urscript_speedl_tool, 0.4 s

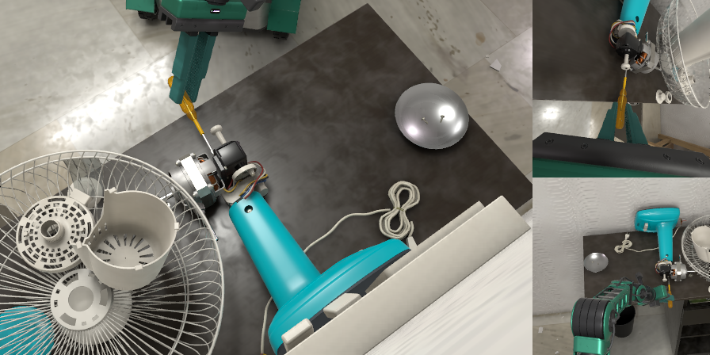R -138 867 467, -29 76 -59, -73 -57 -38, 17. Camera 901, 0 94 35, 100 0 0

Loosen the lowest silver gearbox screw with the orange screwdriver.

speedl(in_tool([0.002, 0.008, 0.002, 1.29, -0.02, 0.52]), a=5)
rq_move(239)
